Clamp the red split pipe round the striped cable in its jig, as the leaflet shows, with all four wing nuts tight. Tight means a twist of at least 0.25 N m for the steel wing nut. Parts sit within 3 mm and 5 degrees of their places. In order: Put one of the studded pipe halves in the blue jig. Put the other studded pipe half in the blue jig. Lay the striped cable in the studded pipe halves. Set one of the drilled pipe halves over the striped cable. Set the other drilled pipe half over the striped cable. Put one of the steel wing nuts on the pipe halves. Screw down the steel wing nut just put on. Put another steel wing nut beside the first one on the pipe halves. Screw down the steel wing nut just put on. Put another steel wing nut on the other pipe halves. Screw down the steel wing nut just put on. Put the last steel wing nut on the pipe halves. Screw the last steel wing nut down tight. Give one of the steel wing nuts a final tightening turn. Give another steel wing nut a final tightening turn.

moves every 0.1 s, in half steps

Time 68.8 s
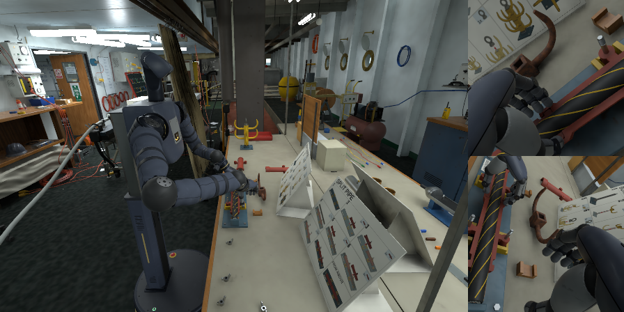C522 R509640469508598519535479591064t515508625i521587625m504585625r487586622l472588609e447578380 L497663532500600500401500511040t515481624i521426625m504425625r487425622l472423609e434625606

Rt500488500i496511501m501467479r501473489l503481500
Rt500483499i495516498m502461461r502456466l505460488
Rt500485498m502472459r502462450l507453464
Ri498508498r502481457l503471454
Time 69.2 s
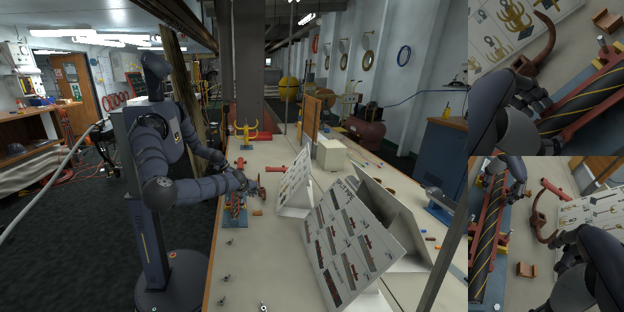C522 R509640469508598519535479591068t515491623i516603624m506545584r489540580l479541587e447578380 L497663532500600500401500511040t515481624i521426625m504425625r487425622l472423609e434625606

Rm501497489l501491463
Rm500499494l500501483
Rm500500495r500500498
Rl501500498
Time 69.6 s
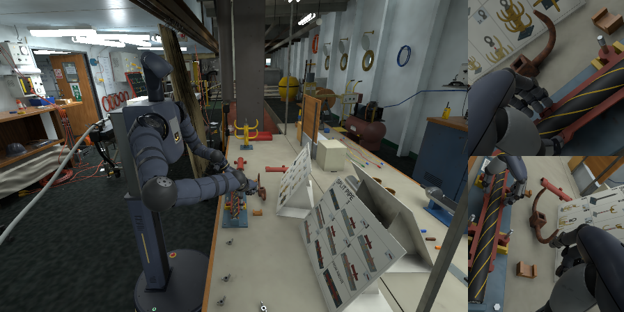C522 R509640469508598519535479591071t515488623i516606624m506543575r490540567l479539561e447578380 L497663532500600500401500511040t515481624i521426625m504425625r487425622l472423609e434625606

L500494500
L500482500
L500468506500494497500t500507500i500492500m500493500r501492499l500492500
L497456517499484490500t500512500i500488500m500488500r501488500l501490500
